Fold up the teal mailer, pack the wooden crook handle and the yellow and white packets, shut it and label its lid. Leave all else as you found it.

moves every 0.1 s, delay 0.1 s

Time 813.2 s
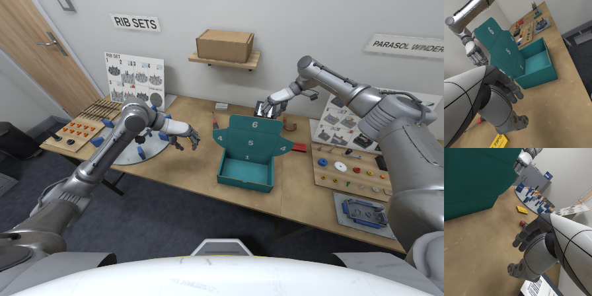C552 R562624396489599499401489491034t514526634i525576635m506575635r489576631e607563318 L462624346511599502402511485034t514475634i525425635m506424635r489424631e383612282 E500552

hold
hold
hold
hold
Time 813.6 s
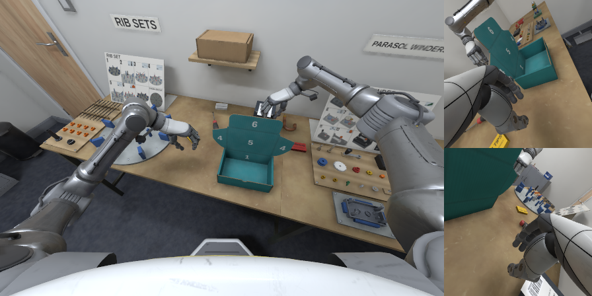C552 R561624397489599499401489491034t514526634i525576635m506575635r489576631e607563319 L462624347511599502402511485034t514475634i525425635m506424635r489424631e383612283 E500552

R508499503500507499500t500499500i500501500m500501500r500501500
R518500509500514498500t500498500i500502500m500503500r500502500
R527501514499520498500t499496500i500504500m500504500r500504500
R532502517499524497500t500498500i500502500m500502500r500502500
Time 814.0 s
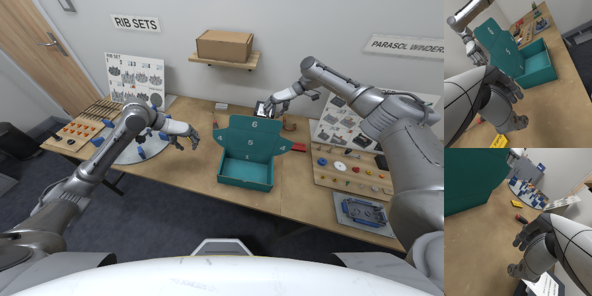C552 R567624400491600500401491505037t514524634i525577635m506577635r489578631e609563318 L462624347511599502402511485034t514475634i525425635m506424635r489424631e383612283 E500552

R536502520499528496500t499496500i500504500m500504500r500504500
R538501521500530496500t500498500i500502500m500502500r500501500e508494497
R538502522500530496500t499495500i500504500m500504500r500504500
R537506521500528496500t500499500i500501500m500501500r500501500
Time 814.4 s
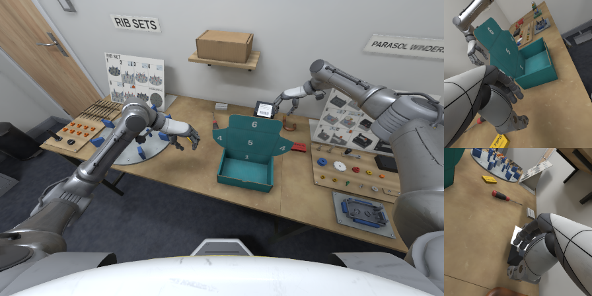C552 R583626410496600500411496546044t514521634i525581635m507581635r489581631e613561315 L462624347510599502402511485034t514475634i525425635m506424635r489424631e383612283 E500552

R526521515500521497500t499496500i500504500m500504500r500504500
R514533508500512498500r500504500
R506533502501505498500r500503500
R501524500501502499500
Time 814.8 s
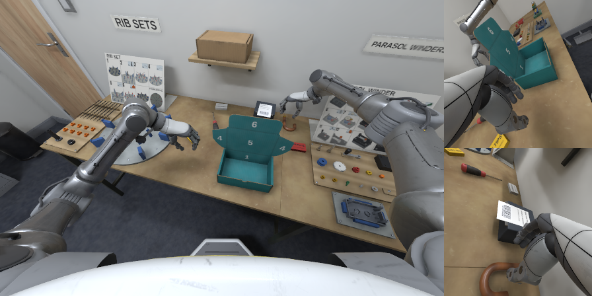C552 R593636416499600499426500568052t513517634i525585635m507585635r488586631e611564316 L462624347510599502402511485034t514475634i525425635m506424635r489424631e383612283 E500552

R500512498
hold
R499498498
hold
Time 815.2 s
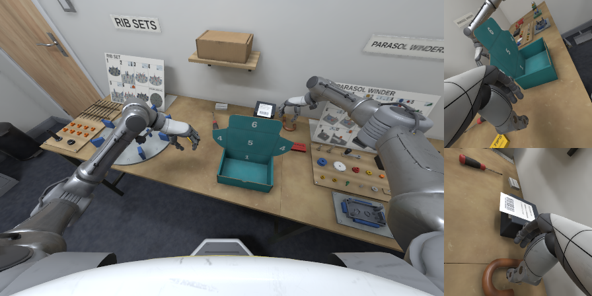C552 R593641416500600500427500568053t513516634i525585635m507585635r488586631e609568316 L462624347510599502402511485034t514475634i525425635m506424635r489424631e383612283 E500552

hold
hold
R499498498
hold
hold
R499498498
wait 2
R499507498
